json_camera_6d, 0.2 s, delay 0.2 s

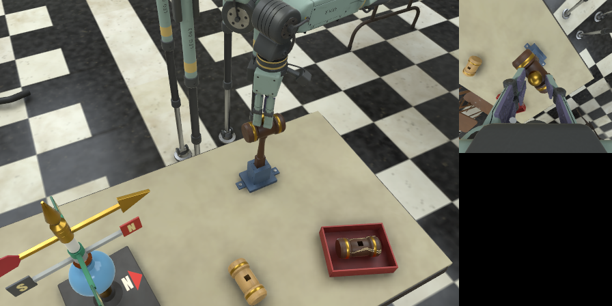R 84 -94 907, -1 63 78, 29 -74 60, 37. Base. Camera 1657, 1 -62 -78
{"arm": {"position": [0.084, -0.094, 0.907], "rotation": [-0.957, -0.233, 0.175, 0.291, -0.744, 0.602], "gripper": 0.037}, "base": [0.000, 0.000, 0.000]}

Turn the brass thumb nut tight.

{"arm": {"position": [0.084, -0.094, 0.907], "rotation": [-0.997, 0.054, -0.056, -0.077, -0.777, 0.625], "gripper": 0.000}, "base": [0.000, 0.000, 0.000]}
